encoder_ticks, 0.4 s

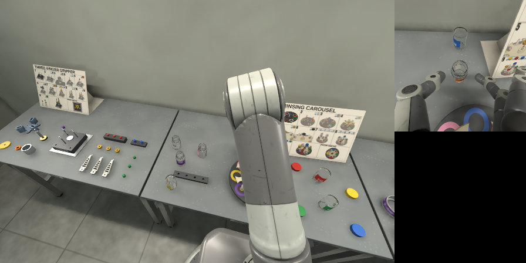R joints -34 40 -31 127 -2 -31 128, 665 36 107, 71 -4 -71, -4 -100 2, 68, tips 0 -46 176, 30 122 160, 0 45 179, -30 124 157. Torso joints 747. Base. Camera 14 176 855, 64 17 -75, 25 -97 0
1656,2507,1697,3490,2022,1696,3509,68,0,-46,176,30,122,160,0,45,179,-30,124,157,747,0,0,2048

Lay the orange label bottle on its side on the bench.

1685,2592,1716,3423,2025,1673,3540,52,0,-38,176,30,124,157,0,36,179,-30,124,157,748,0,0,2048
